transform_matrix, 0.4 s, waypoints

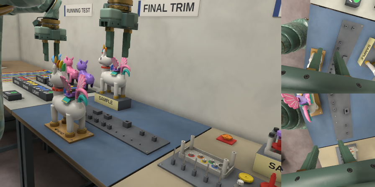R 421 -191 301, 0 0 -100, 100 -7 0, 50. L 422 188 241, 0 0 -100, 100 -7 0, 30. Base. Camera -50 -652 355, 77 59 -25, 62 -78 8
right matrix: 0.070 0.998 -0.003 0.421 0.998 -0.070 0.001 -0.191 0.001 -0.003 -1.000 0.301; gripper: 0.050
left matrix: 0.065 0.998 -0.002 0.422 0.998 -0.065 0.004 0.188 0.004 -0.002 -1.000 0.241; gripper: 0.030
base: 0.000 0.000 0.000

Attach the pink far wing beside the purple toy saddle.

done
